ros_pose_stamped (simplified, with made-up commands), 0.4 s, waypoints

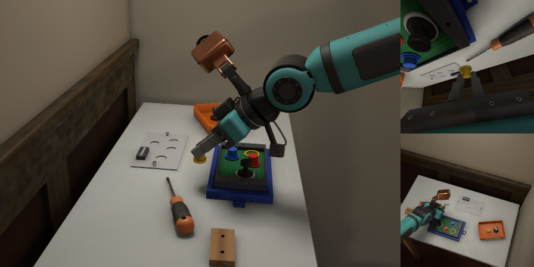R 781 41 88, 71 4 -70, -4 100 1, 18. Camera 498 747 470, 34 -84 -42, -92 -39 3
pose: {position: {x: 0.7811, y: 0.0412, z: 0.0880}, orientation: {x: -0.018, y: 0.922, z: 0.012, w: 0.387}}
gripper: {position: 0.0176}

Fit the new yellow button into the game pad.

pose: {position: {x: 0.7207, y: -0.0753, z: 0.1006}, orientation: {x: 0.053, y: 0.922, z: -0.023, w: 0.382}}
gripper: {position: 0.0000}
